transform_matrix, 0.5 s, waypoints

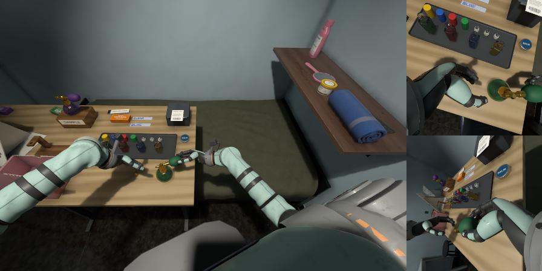R 429 -86 93, 1 100 5, 82 2 -57, 28, tips 13 17 104, 18 57 105, 3 58 105. L 452 55 95, -40 -67 -63, -69 -23 69, 41, tips 13 -13 105, 20 -66 105, 6 -67 105. Base. Head -24 48. Camera 90 -32 652, 57 -27 -77, -41 -91 2
right matrix: 0.568 0.823 0.012 0.429 -0.045 0.017 0.999 -0.086 0.822 -0.568 0.047 0.093; gripper: 0.028; thumb: 0.013 0.017 0.104; index: 0.018 0.057 0.105; middle: 0.003 0.058 0.105
left matrix: 0.602 -0.690 -0.402 0.452 -0.709 -0.230 -0.667 0.055 0.367 0.687 -0.627 0.095; gripper: 0.041; thumb: 0.013 -0.013 0.105; index: 0.020 -0.066 0.105; middle: 0.006 -0.067 0.105
base: 0.000 0.000 0.000
head: -0.421 0.837

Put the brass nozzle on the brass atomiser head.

right matrix: 0.566 0.824 0.012 0.429 -0.052 0.022 0.998 -0.086 0.823 -0.566 0.055 0.093; gripper: 0.013; thumb: 0.016 0.044 0.096; index: 0.017 0.038 0.099; middle: 0.004 0.049 0.101
left matrix: 0.147 -0.951 -0.272 0.467 -0.956 -0.066 -0.286 0.075 0.254 0.302 -0.919 0.078; gripper: 0.042; middle: 0.005 -0.066 0.105
head: -0.418 0.836
